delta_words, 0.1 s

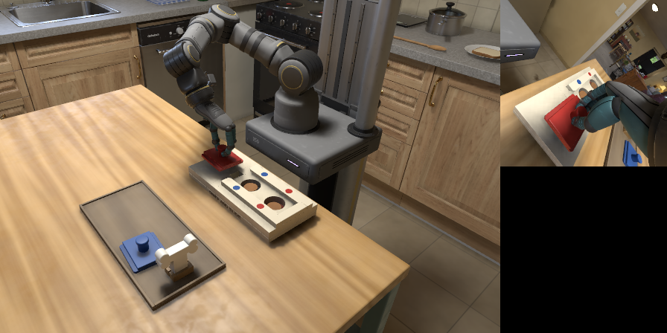R -54 483 779, 0 100 0, 76 0 -65, 13, tips 12 26 105, 19 51 106, 4 51 105. Base. Camera 565, 1 56 83, 100 -2 0

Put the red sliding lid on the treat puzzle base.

R right 4 down 8 away 3 ccw 4 close 13t503514496i498489496m500496499 B500500500
